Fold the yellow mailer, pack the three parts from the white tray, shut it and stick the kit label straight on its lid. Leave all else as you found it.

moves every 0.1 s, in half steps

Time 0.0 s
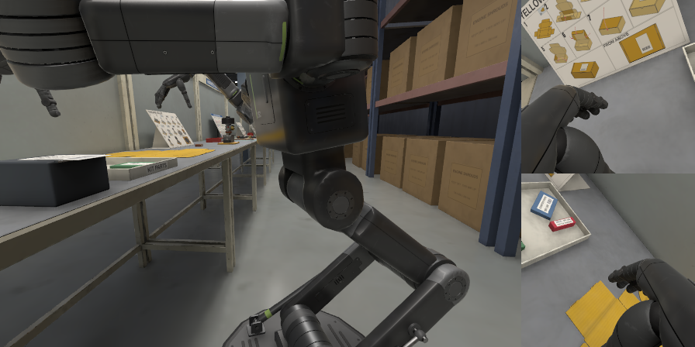C511 R410480494500600500403500478096t515488623i521606624m504606625r487607622l472604602e485484523 L377495367500600500597500522096t515512623i521394624m504394625r487393622l472396602e442481313

R503498499 L503498499
B500499500
B499495499
B499490497
B498484495
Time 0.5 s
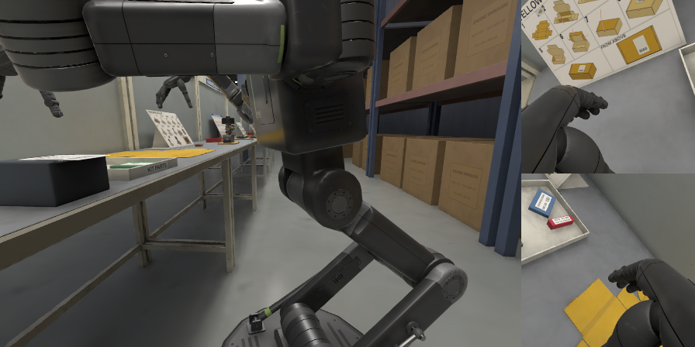C511 R411480497500600500402500478096t515488623i521606624m504606625r487607622l472604602e486485525 L377495370500600500598500522096t515512623i521394624m504394625r487393622l472396602e442481316

B497479493
R502498501 B497474492
B496469491
B496465490
B495461488
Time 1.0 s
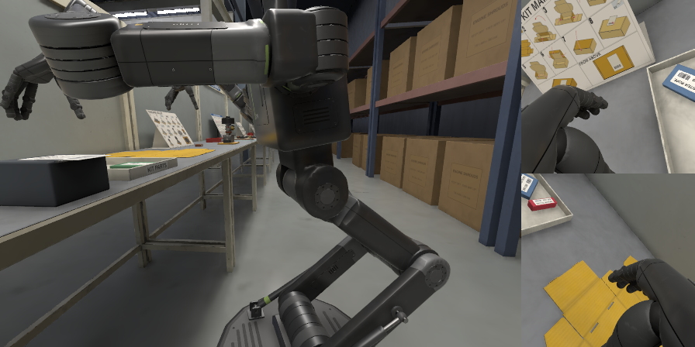C511 R412480514500600500402500481096t515488623i521606624m504606625r487607622l472604602e489485540 L375495388500600500598500519096t515512623i521394624m504394625r487393622l472396602e438480333

B494457487
B493452485
B493448485
B493445483
B493443483
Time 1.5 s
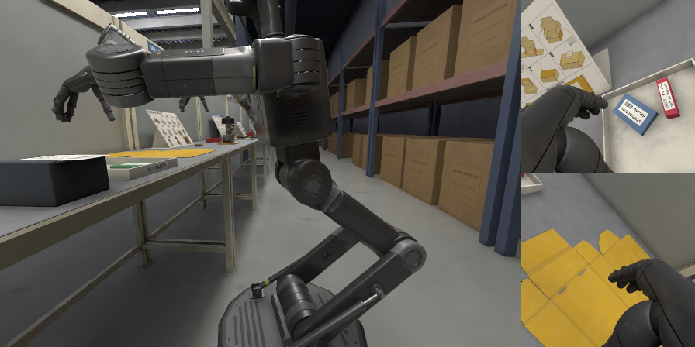C511 R417480545500600499401500486096t515488623i521606624m504606625r487607622l472604602e494485567 L373495422500600500599500514096t515512623i521394624m504394625r487393622l472396602e433480363

B492440482
B492438482
B492437481
B491436480
B491436480
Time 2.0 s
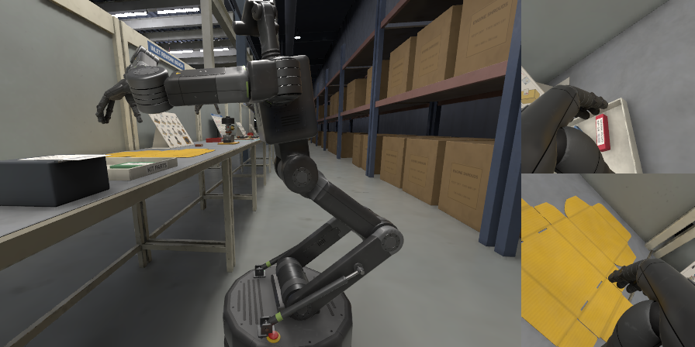C511 R426480588500600500400500494096t515488623i521606624m504606625r487607622l472604602e504484601 L373495469500600500600500506096t515512623i521394624m504394625r487393622l472396602e429480401

B491435481
B491435481
B491435481
B492436480
B492438481
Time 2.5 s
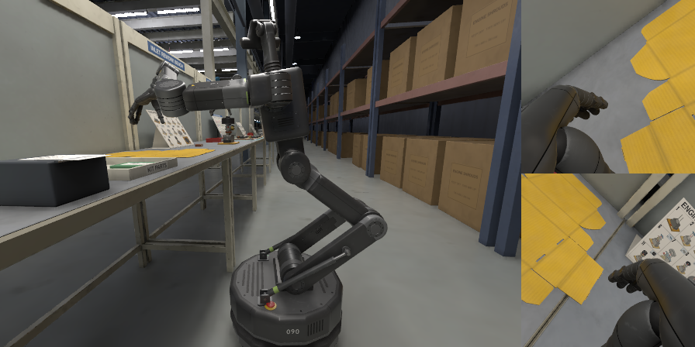C511 R438480629500600499400500501096t515488623i521606624m504606625r487607622l472604602e517484636 L376495514500600500600500499096t515512623i521394624m504394625r487393622l472396602e428481442

B492441482
B492443483
B493445484
B493447484
B493452485
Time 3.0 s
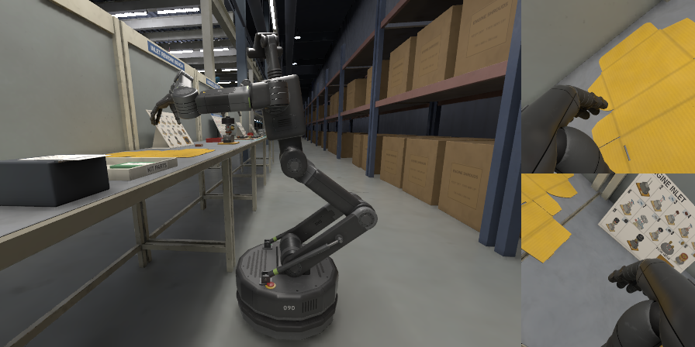C511 R451480663500600499400500507096t515488623i521606624m504606625r487607622l472604602e529484666 L382495551500600500600500493096t515512623i521394624m504394625r487393622l472396602e429481477

B494455486
B495459488
B496463489
B496468491
B496473492
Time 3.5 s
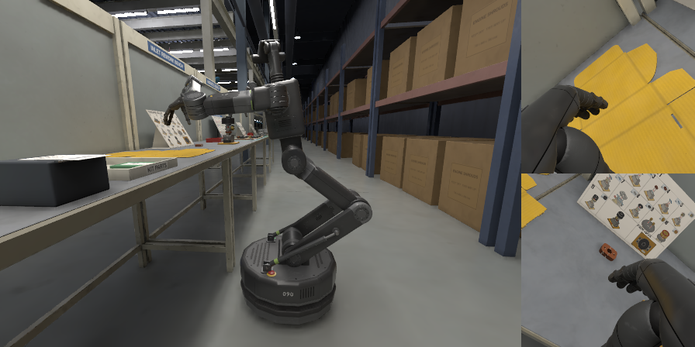C511 R460480685500600499401500511096t515488623i521606624m504606625r487607622l472604602e540484686 L387495577500600500599500489096t515512623i521394624m504394625r487393622l472396602e431481502

B497478493
B498483494
B499488497
B499494498
hold
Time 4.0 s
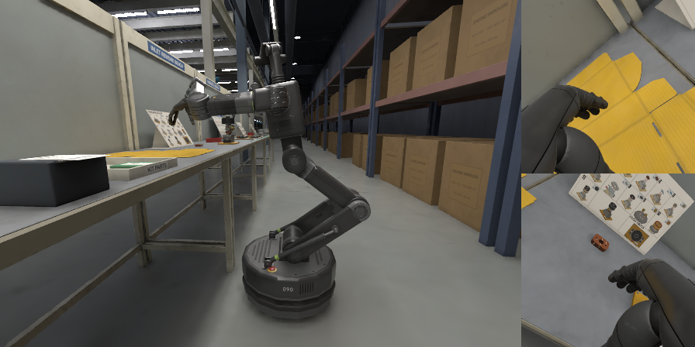C511 R464480693500600499401500512096t515488623i521606624m504606625r487607622l472604602e544484694 L389495586500600500599500488096t515512623i521394624m504394625r487393622l472396602e432481512

hold
hold
hold
hold
hold
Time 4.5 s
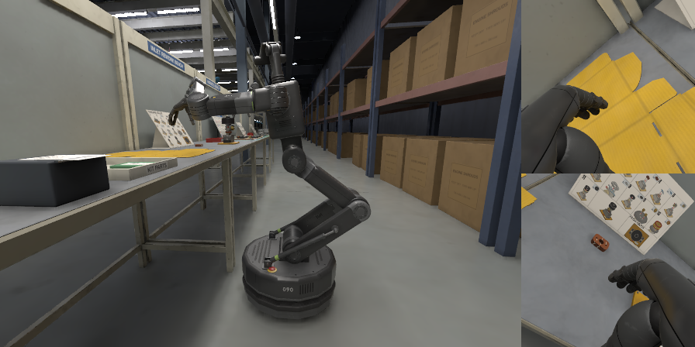C511 R464480693500600499401500512096t515488623i521606624m504606625r487607622l472604602e544484694 L389495585500600500599500488096t515512623i521394624m504394625r487393622l472396602e432481512

hold
R501498498499500502500
R499502502 L501498496
R500506506497498503500
R499508508497496503500e499520497
R497510508496496505500e497526497
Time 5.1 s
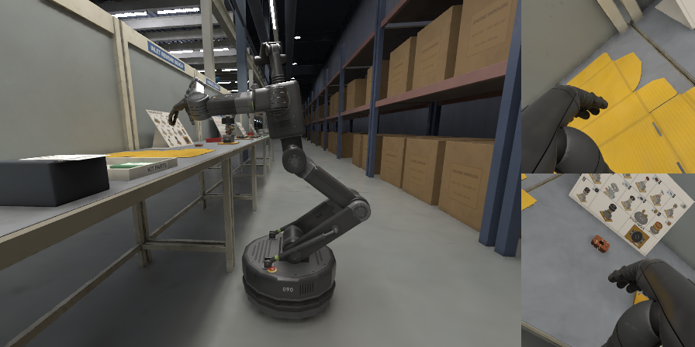C511 R463482694498600498401499511096t515488623i521606624m504606625r487607622l472604602e545486693 L389495585500600500599500488096t515512623i521394624m504394625r487393622l472396602e432481512

R496512507496496507500e495528496
R493516508494496506500e499528496
R490518509494496506500e493530496
R485520508493494508500e491534495
R480524504494490511500e485538493
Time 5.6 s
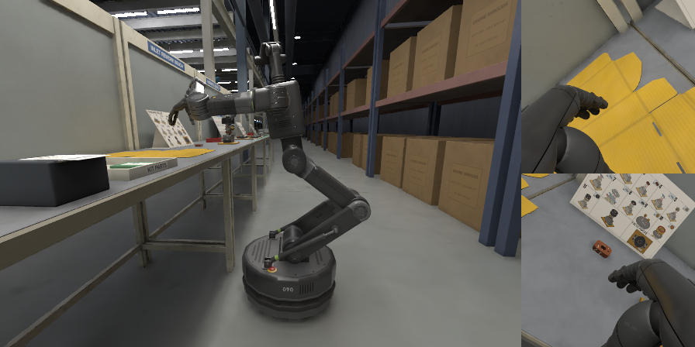C511 R461486696493600493400494508096t515488623i521606624m504606625r487607622l472604602e543494692 L389495585500600500599500488096t515512623i521394624m504394625r487393622l472396602e432481512

R474526502494490511500e482542492
R467526497492488512500e475542492
R460528493492486512500e469544492
R452526486493484515500e461544489
R446522480495482515500e455542489
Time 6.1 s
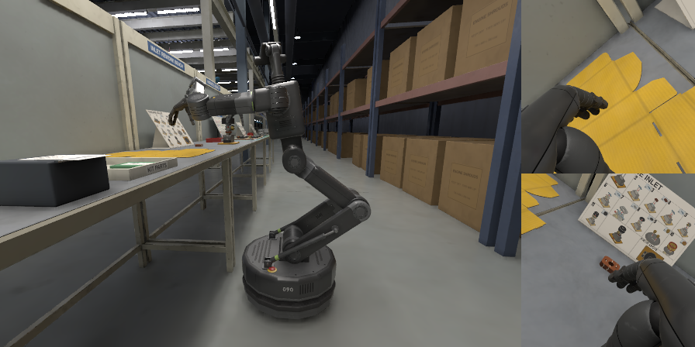C511 R452494696485598485401484498096t515488623i521606624m504606625r487607622l472604602e536504690 L389496585500600500599500488096t515512623i521394624m504394625r487393622l472396602e432481512

R438518471494480517500e447538489
R430516462496478518500e441536487
R423508453498476518500e433530486
R421506446499474515500e427524484
R418508437499474510500e420518482
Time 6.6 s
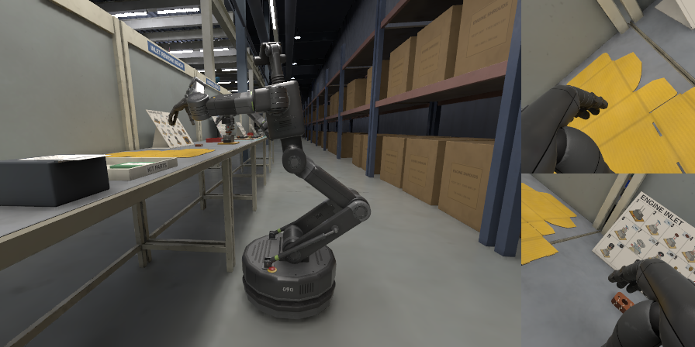C511 R431498685475594476408469477096t515488623i521606624m504606625r487607622l472604602e520512687 L389495585500600500599500488096t515512623i521394624m504394625r487393622l472396602e432481512

R420516429497476501500e417512478
R427528423495478490500e415506478
R435534417496480480500e415498476
R440532415500482475500
R446524415505482472500
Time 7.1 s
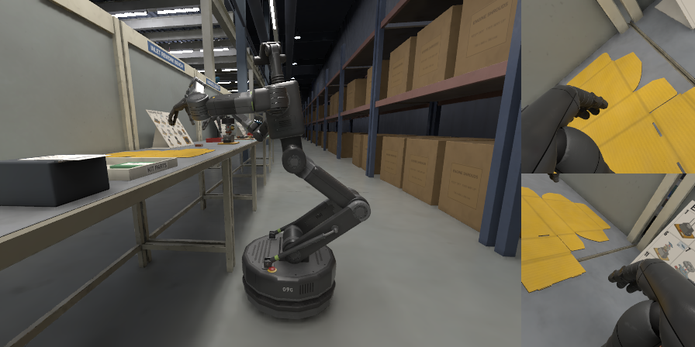C511 R413506665491595470411479459096t515488623i521606624m504606625r487607622l472604602e498512681 L389495585500600500599500488096t515512623i521394624m504394625r487393622l472396602e432480512

R454516417509482473500e418472473
R459508421515482475500e425464473
R463502427518484479500e429458472
R471496435520486479500e436456472
R475492441522488480500e440454471
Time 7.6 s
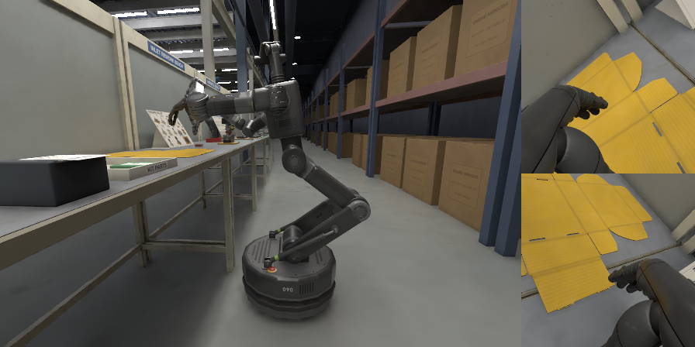C511 R403508646517597483417505445096t515488623i521606624m504606625r487607622l472604602e479502674 L389495585500600500599500488096t515512623i521394624m504394625r487393622l472396602e432480512

R479488451525490483500e446452473
R482484458525494487500e453450476
R486480466525496487500e460450476
R490480473525498489500e466452476
R492480480524498491500e470456477
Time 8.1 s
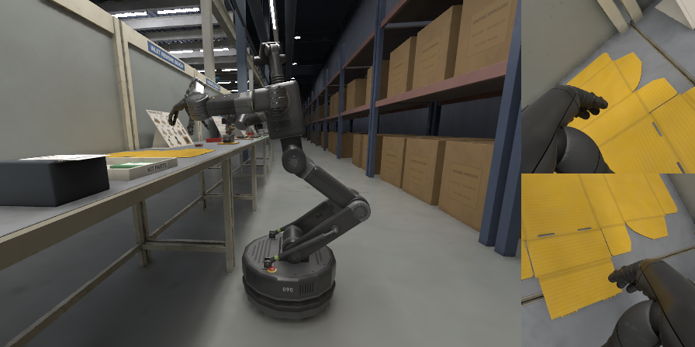C511 R399505637530595506422529444096t515488623i521606624m504606625r487607622l472604602e467490667 L389495585500600500599500488096t515512623i521394624m504394625r487393622l472396602e432480512

R494480485521498494500e477462482
R496480488518500496500e479466482
R497482491516500495500e482470484
R498484493512500496500e486478485
R499488496509500499500e491484490
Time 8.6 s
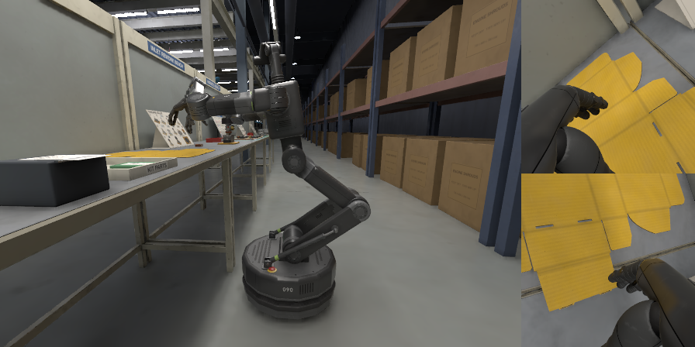C511 R398501636535591521424541449096t515488623i521606624m504606625r487607622l472604602e462482663 L389496585500600500599500488096t515512623i521394624m504394625r487393622l472396602e432481512

R499490496e494490494
R501494496502500501500e497494497
hold
R503498499
hold
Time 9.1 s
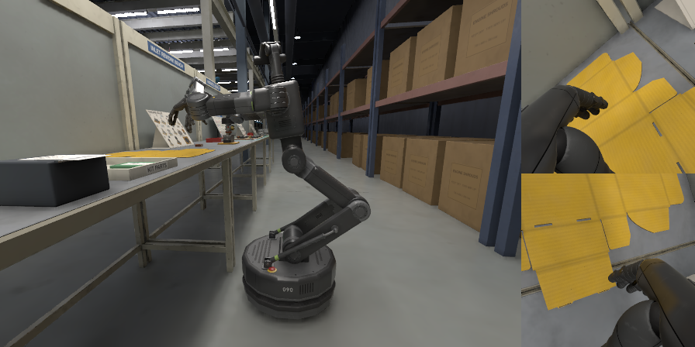C511 R397500636535591523424542450096t515488623i521606624m504606625r487607622l472604602e462480663 L389495585500600500599500488096t515512623i521394624m504394625r487393622l472396602e432480512

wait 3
R504496495
hold
hold
R503496497
hold
hold
Lt502499500i500499499
